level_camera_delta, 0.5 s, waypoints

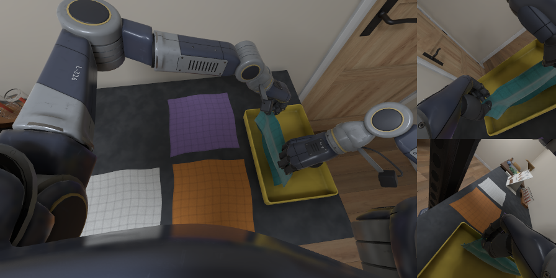R 234 515 154, 0 100 0, -99 0 -17, 0, tips 16 45 122, 21 57 126, 4 55 125, -13 50 122, -28 52 109. L 199 516 346, 0 100 0, -99 -1 -17, 0, tips 17 -45 121, 21 -58 125, 4 -60 124, -12 -55 122, -28 -56 109. Base. Head 6 64. Camera 652, 0 90 43, 100 0 0

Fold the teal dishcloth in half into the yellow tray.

R518514502499502500501t501513494i499488495m500497498r500501500l500500500 L520514502501502500500t500491496i499510497m500503499r500499500l500499500 B500500500 E500500
